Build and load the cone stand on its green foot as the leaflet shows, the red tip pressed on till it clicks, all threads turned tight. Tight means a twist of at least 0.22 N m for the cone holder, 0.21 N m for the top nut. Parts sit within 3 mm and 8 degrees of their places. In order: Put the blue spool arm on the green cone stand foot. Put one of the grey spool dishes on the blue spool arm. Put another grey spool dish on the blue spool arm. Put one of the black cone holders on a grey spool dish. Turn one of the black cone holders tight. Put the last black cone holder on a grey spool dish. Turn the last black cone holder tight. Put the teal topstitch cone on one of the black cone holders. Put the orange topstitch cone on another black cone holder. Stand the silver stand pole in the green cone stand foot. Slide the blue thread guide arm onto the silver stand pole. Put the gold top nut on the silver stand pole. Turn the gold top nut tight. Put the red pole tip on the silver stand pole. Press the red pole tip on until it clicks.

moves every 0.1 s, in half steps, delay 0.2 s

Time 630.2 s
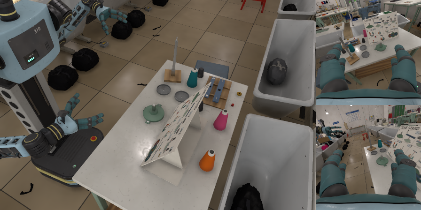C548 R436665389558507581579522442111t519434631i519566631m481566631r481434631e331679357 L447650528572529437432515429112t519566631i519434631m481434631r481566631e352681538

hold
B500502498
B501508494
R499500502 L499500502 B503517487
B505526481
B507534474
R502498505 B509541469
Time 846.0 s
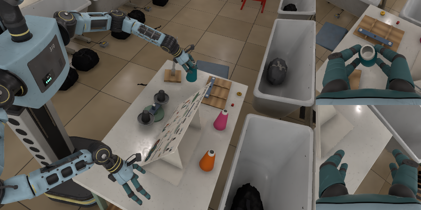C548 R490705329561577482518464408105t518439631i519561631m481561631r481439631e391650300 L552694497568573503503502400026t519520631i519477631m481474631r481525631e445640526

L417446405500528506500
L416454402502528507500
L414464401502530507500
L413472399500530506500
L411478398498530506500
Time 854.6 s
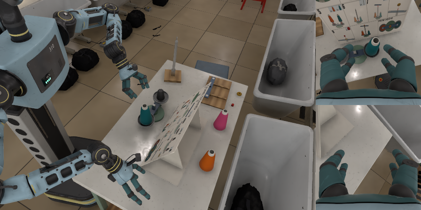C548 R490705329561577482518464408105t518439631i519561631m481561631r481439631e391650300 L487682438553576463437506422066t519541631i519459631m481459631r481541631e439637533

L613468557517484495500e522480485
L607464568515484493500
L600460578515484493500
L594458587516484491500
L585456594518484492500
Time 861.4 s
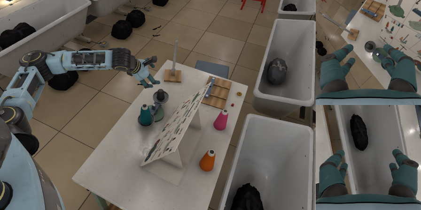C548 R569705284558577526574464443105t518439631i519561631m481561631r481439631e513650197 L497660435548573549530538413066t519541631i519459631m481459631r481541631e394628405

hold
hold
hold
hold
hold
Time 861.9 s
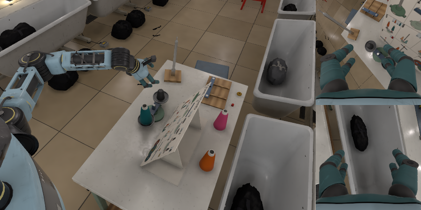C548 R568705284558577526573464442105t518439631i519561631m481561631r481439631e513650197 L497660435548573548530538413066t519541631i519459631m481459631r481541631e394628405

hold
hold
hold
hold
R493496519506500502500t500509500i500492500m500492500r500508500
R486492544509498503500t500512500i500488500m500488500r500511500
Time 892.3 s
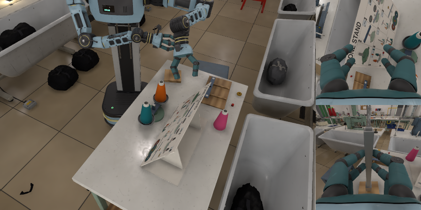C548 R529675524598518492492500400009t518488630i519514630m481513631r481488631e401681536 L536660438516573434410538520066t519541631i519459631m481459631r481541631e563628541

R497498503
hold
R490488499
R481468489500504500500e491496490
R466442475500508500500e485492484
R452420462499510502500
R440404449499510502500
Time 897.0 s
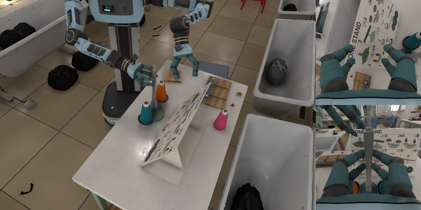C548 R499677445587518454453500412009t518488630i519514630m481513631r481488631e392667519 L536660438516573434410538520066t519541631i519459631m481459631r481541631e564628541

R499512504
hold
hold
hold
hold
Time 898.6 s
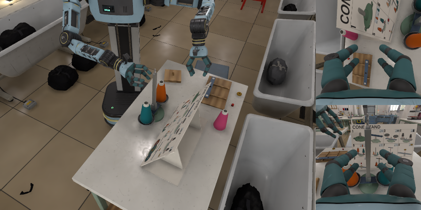C548 R484677452586519453452500412049t518467631i519533631m481533631r481467631e376675525 L559678464509591461408523532045t519531631i519469631m481469631r481531631e570627560

R391484508513516536500e434486506 L576578584530500506500
R393488496511518540500 L574578584530502506500
R394492494511520540500 L574578584528502506500
R391494495511520540500 L572580583528502506500
R390494499511522540500 L569582580526500505500
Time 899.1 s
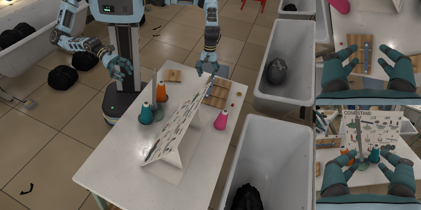C548 R459675455571545446443492418049t518467631i519533631m481533631r481467631e362673528 L576696483504598483408510537047t519532631i519469631m481468631r481532631e571626567

R389494501511522540500 L560590570526500505500
R387494502509524539500 L549592558522500504500
R387498502509524541500e455462497 L530586536516502503500
R384498503507524541500 L514572520510502501500
R386496504506522538500 L504544508
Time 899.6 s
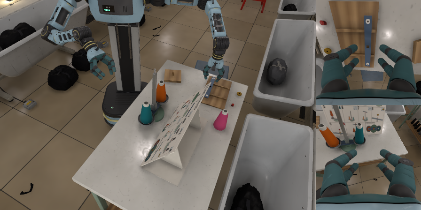C548 R438674455549564440435482427049t518467631i519533631m481533631r481467631e352667528 L587713495500600498408501538047t519532631i519469631m481468631r481532631e570628565

R390496503504522536500
R408498503505522534500
R427498504504520531500
R454498503503514522500
hold
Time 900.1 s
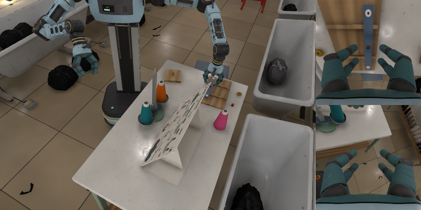C548 R417674455522575437430467436049t518467631i519533631m481533631r481467631e345661529 L588719496500600500408500539047t519532631i519469631m481468631r481532631e570630562

hold
L497498501
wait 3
R497500501
R498502499
hold
hold
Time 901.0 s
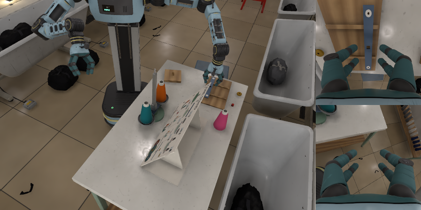C548 R414674455516576437430464438049t518467631i519533631m481533631r481467631e345660528 L588719496500600500408500539047t519532631i519469631m481468631r481532631e570630562

hold
L499514502
L499532502
L499548504
L497552501
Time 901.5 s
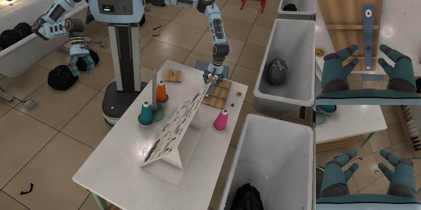C548 R414675455516576437430464438049t518467631i519533631m481533631r481467631e345660528 L588723496500600500408500539047t519532631i519469631m481468631r481532631e570630562

L497544503
L497532501
L499518502
hold
hold
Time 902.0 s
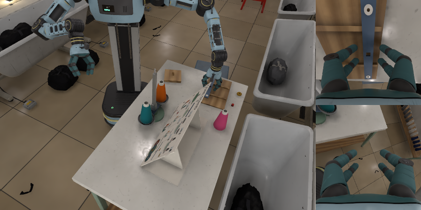C548 R414675455516576437430464438049t518467631i519533631m481533631r481467631e345660528 L588730496500600500408500539047t519532631i519469631m481468631r481532631e569634558

hold
Lt500495500i500504500m500505500r500495500
hold
Lt500495500i500504500r500495500
Lt500495500i500504500m500505500r500495500
Lt500495500i500504500m500505500r500495500
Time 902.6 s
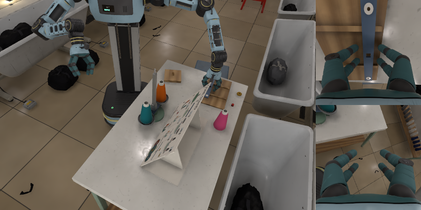C548 R414675455516576437430464438049t518467631i519533631m481533631r481467631e345660528 L588731496500600500408500539039t519527631i519472631m481472631r481528631e569634558

Lt500495500i500504500r500495500
Lt500495500i500504500m500504500r500495500
Lt500495500i500504500m500504500r500495500
Lt500495500i500504500m500504500r500495500
Lt500495500i500504500m500504500r500495500
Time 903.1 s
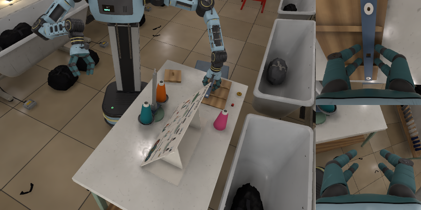C548 R414675455516576437430464438049t518467631i519533631m481533631r481467631e345660528 L588731496500600500408500539026t519519631i519477631m481479631r481521631e569634558

Lt500495500i500504500m500504500r500495500
Lt500496499i500506499m500506499r500494498
Lt500487494i500521492m500521492r500479491
Lt500478488i500534482m500534481r500467481
L497496501t500476486i500537478m500537477r500464477
L497484501t500477487r500465478
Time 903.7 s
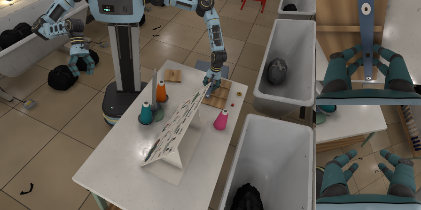C548 R414675455516576437430464438049t518467631i519533631m481533631r481467631e345661528 L588731496500600500408500539018t519515631i519480631m481482631r481516631e569634558

L497468501t500478488
L499448502
L499436504
L497450503
L497470501
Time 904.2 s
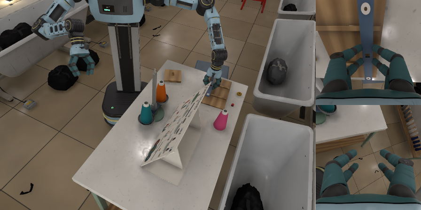C548 R414675455516576437430464438049t518467631i519533631m481533631r481467631e345660528 L588725496500600500408500539017t519514630i519481631m481482631r481516630e570631561

hold
hold
hold
hold
L492476493
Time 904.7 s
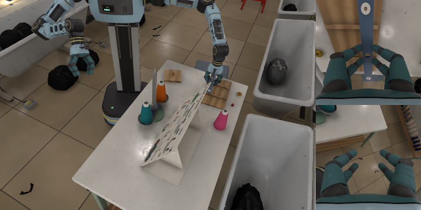C548 R414675455516576437430464438049t518467631i519533631m481533631r481467631e345660528 L588721496500600500408500539017t519514630i519481631m481482631r481516630e570630562

L484454479
L475422463
L466402452500502500500
L459388447
L452384443
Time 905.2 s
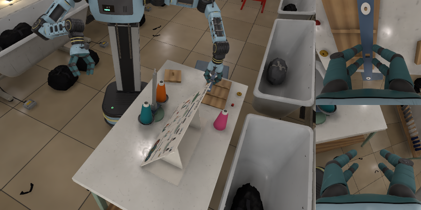C548 R414675455516576437430464438049t518467631i519533631m481533631r481467631e345660528 L585710491500600500408500539017t519514630i519481631m481482631r481516630e570629562

L449382441500502500500
L444384438
Re501500498 L439386438500502500500t499478489r500466479e488492445
L435388439
L430390439500502500500
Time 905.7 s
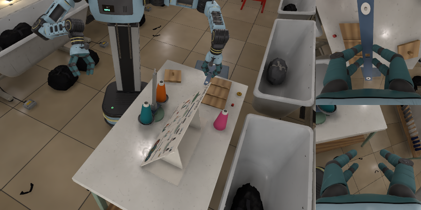C548 R414675455516576437430464438049t518467631i519533631m481533631r481467631e345660528 L573684477500600500409500541017t519514630i519481631m481482631r481516630e569628555

L424394439500504500500
L418398439
L413402439
L409406440500502500500
L406410443500504500500
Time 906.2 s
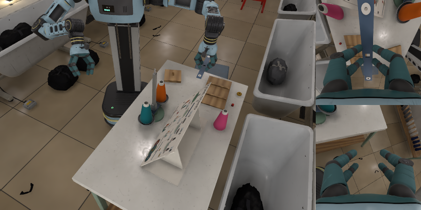C548 R414675455516576437430464438049t518467631i519533631m481533631r481467631e345660528 L559665465500600500409500542017t518514630i519481631m481482631r481515630e563625540

L399414443
L394420445500504500500e434464423
L390428446e426460423
L384434450500504500500e419458429
L376444454e418454439
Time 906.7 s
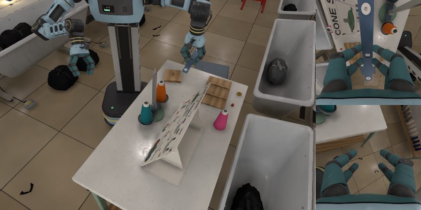C548 R414675455516576437430464438049t518467631i519533631m481533631r481467631e345661528 L536646452500600501410499545017t518514630i519481631m481482631r481515630e551618524

L371458458497504501500e416460445
L368476466e418470450
L368496472497504501500t500479490i500537478m500537477
L383528482498504499500
L404556489
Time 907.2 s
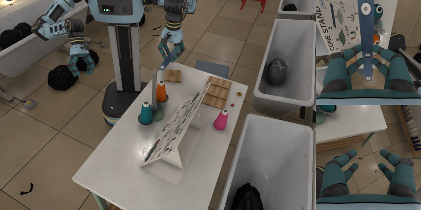C548 R414675455516576437430464438049t518467631i519533631m481533631r481467631e345661528 L509640443499600500412499547017t518515630i519481630m481482631r481516630e534611512

L442572496
L472568501
L493546502
L501522504499502502500
hold
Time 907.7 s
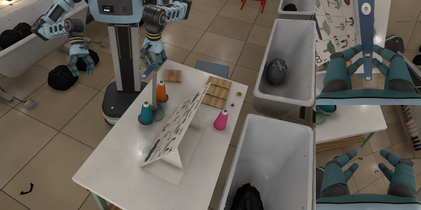C548 R414675455516576437430464438049t518467631i519533631m481533631r481467631e345661528 L499652442500600500412500548017t518515630i519481630m481482631r481516630e530617509

L501500504
hold
hold
L502500505498498499500
L505502510499498497500
L508504513497498497500
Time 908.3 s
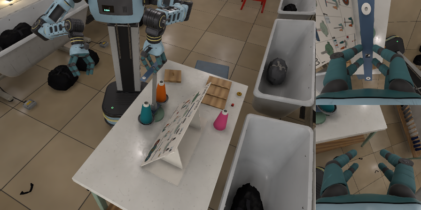C548 R414675455516576437430464438049t518467631i519533631m481533631r481467631e345661528 L499653442500600499412500548017t518515630i519481630m481482631r481516630e531617510

L508504513497498497500
L506508508
L502510505
L501514504501500498500
L499518504
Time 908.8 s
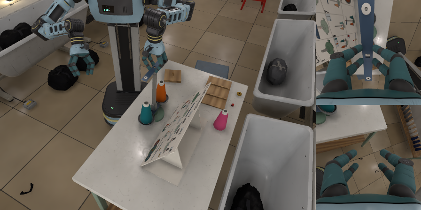C548 R414675455516576437430464438049t518467631i519533631m481533631r481467631e345661528 L500655444501600498412502547017t518515630i519481630m481482631r481516630e534618511

L499524504
L499526502
L501520503
hold
hold
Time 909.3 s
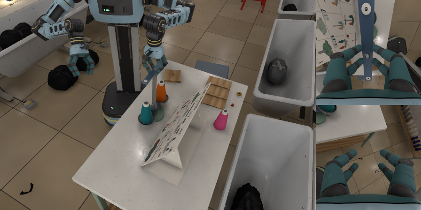C548 R414675455516576437430464438049t518467631i519533631m481533631r481467631e345661528 L500660444502600498412503547017t518515630i519481630m481482631r481516630e535621511

Li500537477m500537476
hold
hold
L499502504
L499506504
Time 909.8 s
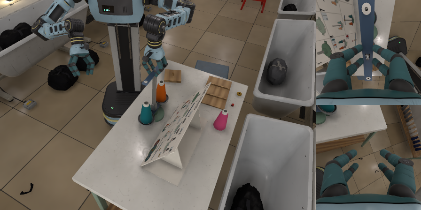C548 R414675455516576437430464438049t518467631i519533631m481533631r481467631e345661528 L500660444502600498412502547017t518515630i519481630m481482631r481516630e535621511

L499510504e501498503
L499510502
hold
L499502502
hold
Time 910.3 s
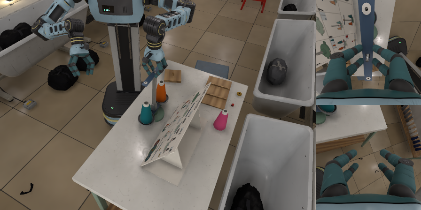C548 R414675455516576437430464438049t518467631i519533631m481533631r481467631e345661528 L500662444502600498412502547017t518515630i519481630m481482631r481516630e535621511

hold
Lt500489496i500520491m500521491r500481492
Lt500501500i500501500m500501500r500501500
Lt500502500i500498500m500498500r500502500
Lt500503500i500496500m500496500r500503500
Lt500511500i500490500m500490500r500510500
Lt500515500i500486500m500486500r500515500
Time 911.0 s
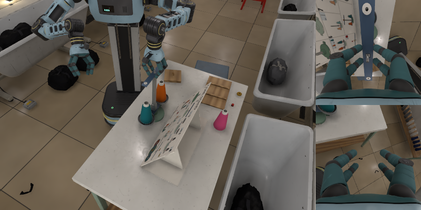C548 R414675455516576437430464438049t518467631i519533631m481533631r481467631e345661528 L500662444502600498412502547025t519519630i519478631m481479631r481519631e535621511

Lt500511500i500491500m500490500r500511500
Li500496500m500495500
hold
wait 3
L499484504
L499460504
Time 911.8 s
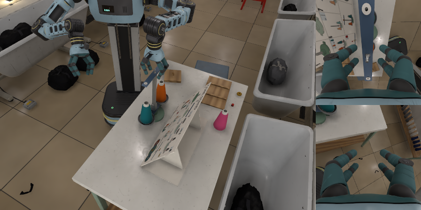C548 R414675455516576437430464438049t518467631i519533631m481533631r481467631e345661528 L500662444502600498412502547048t519532631i519468631m481468631r481532631e535621511

L502434507496496499500
L511416510491492495500
L531422520482484490500
L557446531475478487500
L583474540469474485500
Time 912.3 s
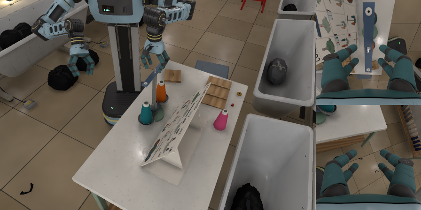C548 R413675455516576437430464438049t518467631i519533631m481533631r481467631e345661528 L503649445506600492410508542048t519532631i519468631m481468631r481532631e536616513

L602498547467472486500
L614508549469472487500e594514589
L620514551470472489500
L622514552473472492500
L623514554474472495500
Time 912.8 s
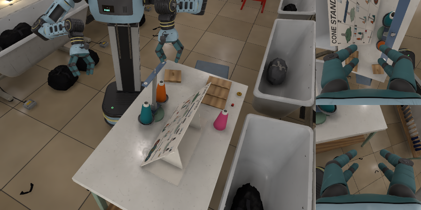C548 R414675455516576437430464438049t518467631i519533631m481533631r481467631e345660528 L525648454518594471405524519048t519532631i519468631m481468631r481532631e555618528

L625512555475472498500
L627510556477472500500
L629512556480470502500
L629516554482470504500
L629520554482470504500
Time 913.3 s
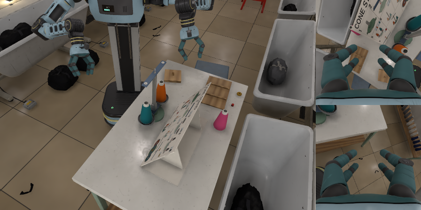C548 R414675455516576437430464438049t518467631i519533631m481533631r481467631e345660528 L552651465526588460404526495048t519532631i519468631m481468631r481532631e568623552

L627526556481470506500
L624532557483472507500e508512598
L622540556483472507500e502512590
L620550556485472507500e497512580
L617560554485474505500e493508572
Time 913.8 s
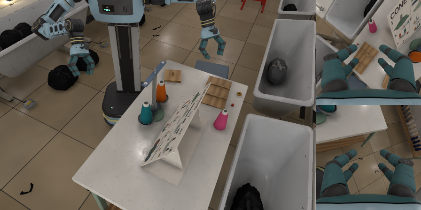C548 R414675455516576437430464438049t518467631i519533631m481533631r481467631e345661528 L579658475530584455406519472048t519532631i519468631m481468631r481532631e571625574

L608572553487476506500e493506561
Re503502499 L603584551487478506500e491508550
Re498494499 L593594548488480504500
L588602546490480505500
L580610543490482503500
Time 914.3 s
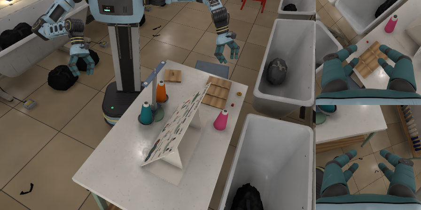C548 R414675455516576437430464438049t518467631i519533631m481533631r481467631e345661528 L600673484533581453411511456048t519532631i519468631m481468631r481532631e569627586

L575616539490484503500
Re500500500 L570620536490484503500e503510484
L565624532490484503500e507512469
L560622523490484503500e509514450
L555622513490484503500e510514431
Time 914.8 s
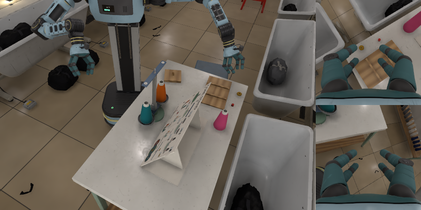C548 R414675455516576437430464438049t518467631i519533631m481533631r481467631e345660528 L618700493537579452417505444048t519532631i519468631m481468631r481532631e569628586

L547606500490486503500
L538584488491490501500
L525554483
L513528488
hold
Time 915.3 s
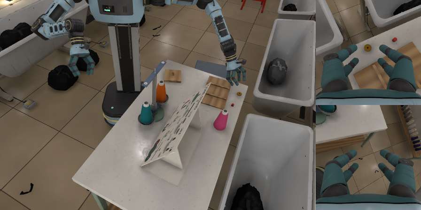C548 R414675455516576437430464438049t518467631i519533631m481533631r481467631e345660528 L627718492539577450422500438048t519532631i519468631m481468631r481532631e571630571

hold
hold
hold
hold
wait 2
L496496501
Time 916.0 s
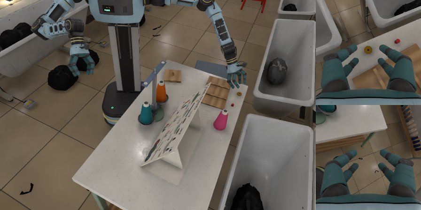C548 R414675455516576437430464438049t518467631i519533631m481533631r481467631e345660528 L628720491540577450422500438048t519532631i519468631m481468631r481532631e570631569

hold
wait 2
L504508495
L511520487
L518532479
L523538472
